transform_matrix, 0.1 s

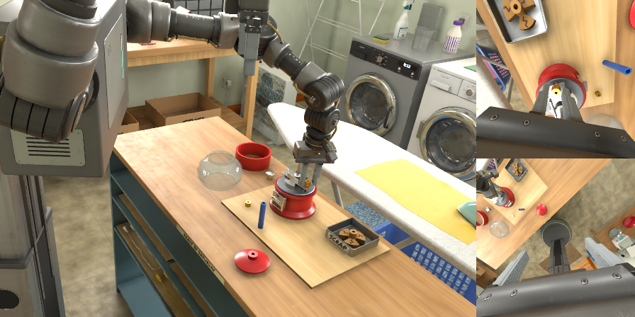R 379 -77 579, 0 0 -100, 0 -100 0, 110. L 631 229 133, 0 5 -100, -100 -3 0, 25. Base. Camera 283 -896 828, 11 87 -49, 99 -7 8
right matrix: 1.000 -0.001 0.000 0.379 -0.001 -1.000 0.000 -0.077 0.000 0.000 -1.000 0.579; gripper: 0.110
left matrix: 0.029 -1.000 -0.004 0.631 -0.998 -0.030 0.052 0.229 -0.052 0.002 -0.999 0.133; gripper: 0.025
base: 0.000 0.000 0.000

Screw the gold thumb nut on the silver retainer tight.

left matrix: 0.487 -0.873 -0.028 0.631 -0.872 -0.488 0.044 0.229 -0.052 0.003 -0.999 0.132; gripper: 0.031
